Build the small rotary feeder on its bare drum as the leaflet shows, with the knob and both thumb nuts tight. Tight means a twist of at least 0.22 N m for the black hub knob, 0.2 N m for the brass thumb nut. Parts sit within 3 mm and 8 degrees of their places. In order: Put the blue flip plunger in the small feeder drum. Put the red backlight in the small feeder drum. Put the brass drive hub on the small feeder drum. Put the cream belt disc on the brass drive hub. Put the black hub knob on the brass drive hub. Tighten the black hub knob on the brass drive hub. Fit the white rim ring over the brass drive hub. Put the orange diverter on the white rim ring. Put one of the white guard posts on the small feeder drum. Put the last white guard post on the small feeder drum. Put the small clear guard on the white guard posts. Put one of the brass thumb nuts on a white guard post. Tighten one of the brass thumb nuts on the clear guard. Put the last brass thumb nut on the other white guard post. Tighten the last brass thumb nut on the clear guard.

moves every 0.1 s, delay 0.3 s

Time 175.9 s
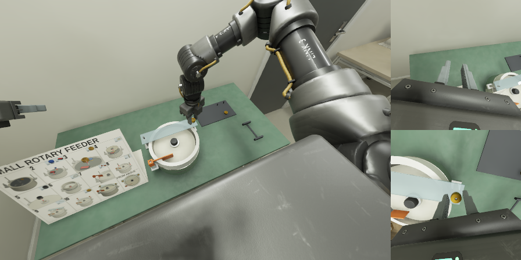C556 R499628349500600500559500581033e548523353 L373579323498568573600500503027e349529216

R501500500500445500500e501500500
R500500500500444500500e503505502
R500500500500445500500
R500500500500445500500
R500500500500445500500
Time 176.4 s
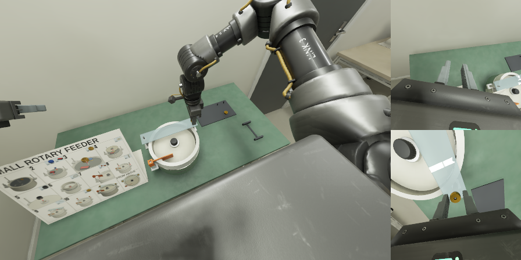C556 R499628349500600500463500593033e549522353 L373579323498568573600500503027e349529215

R500499499500444500500
R500499500500445500500e494490496
R500500500500457500500
R500500500500478500500
hold
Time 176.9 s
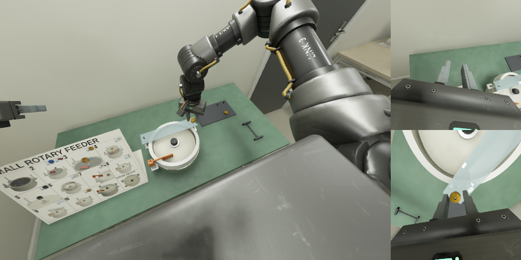C556 R499628349500600500402500518033e548521352 L373579323498568573600500503027e349529216

hold
R501500500500500500467
hold
hold
hold
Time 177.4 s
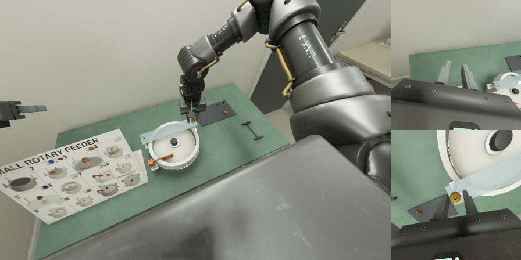C556 R499628349500600500402500479033e547519352 L373579323498568573600500503027e349529215

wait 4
R500500500500522500500
R500500500500544500500
R500500500500554500500
R499500500500554500500
R499500500500556500500e503506502
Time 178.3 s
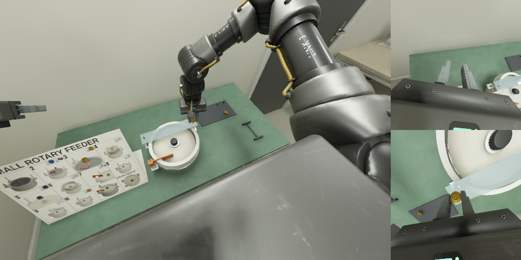C556 R499628349500600500401500490023e547520352 L373579323498568573600500503027e349529216

R499500500500555500500
R499500500500555500500
R499500500500555500500
R499500500500555500500
R499500501500554500500e503506502
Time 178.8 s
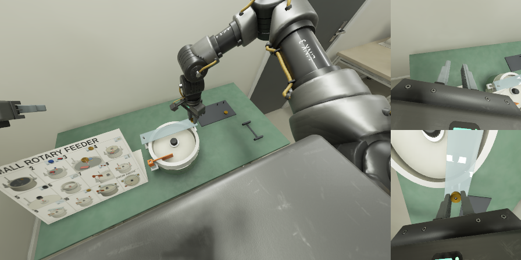C556 R499628349500600500437500578023e549524353 L373579323498568573600500503027e349529216

R499500501500554500500
R499500501500555500500
R499500501500555500500e503506502
R499500501500555500500
R499500501500555500500
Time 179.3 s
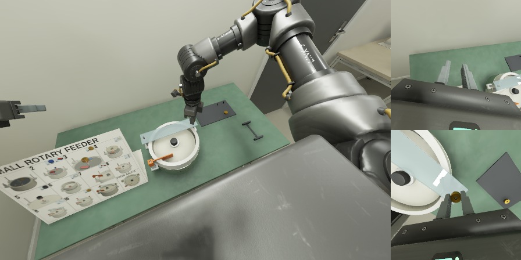C556 R499628349500600500531500595023e551528355 L373579323498568573600500503027e349529216

R499500501500555500500
R499500501500555500500e502505501
R499500501500555500500
R499500501500555500500
R499500501500555500500
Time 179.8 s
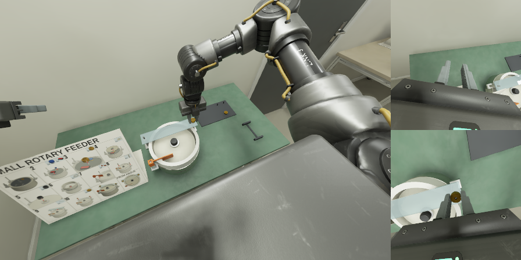C556 R499629349500600500593500536023e553533356 L373579323498568573600500503027e349529216

R500500501500555500500e501499500
R500500501500555500500e499494499
R500500501500554500500
R500500501500555500500e500503500
R500500501500554500500e498497499
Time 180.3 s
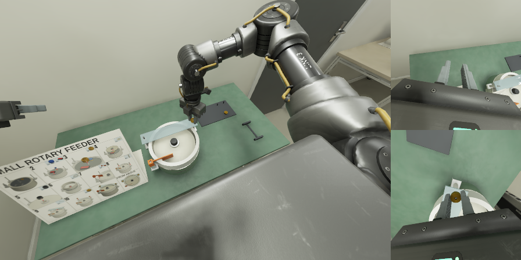C556 R499629349500600500574500432023e554535356 L373579323498568573600500503027e349529216

R500500501500555500500e498495499
R500500501500555499500
R500500501500555500500
R500500501500555500500e502505501
R500500500500551500500
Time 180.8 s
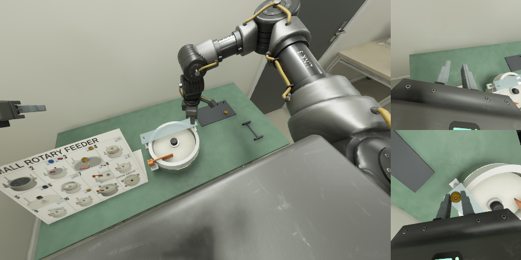C556 R499628349500600500484500401023e554534356 L373579323498568573600500503027e349529216

R500500500500533500500
R500500500500513500500
hold
hold
R500500500500500500510
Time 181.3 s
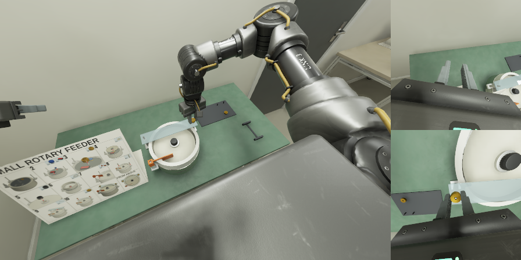C556 R499629349500600500414500449023e554537357 L373579323498568573600500503027e349529216

R500500500500500500509
hold
hold
R500500500500496500500
R500499500500478500500
R500499500500458500500e498493499
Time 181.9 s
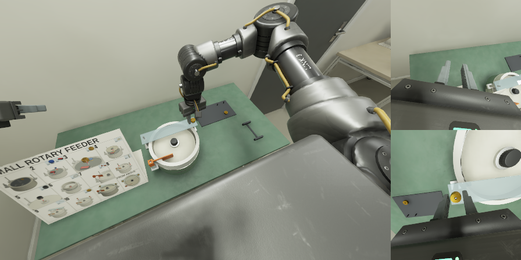C556 R499629349500600500413500451032e554537357 L373579323498568573600500503027e349529216

R500500500500447500500
R500500500500446500500
R500500500500445500500e496491498
R500500500500445500500
R500499500500445500500
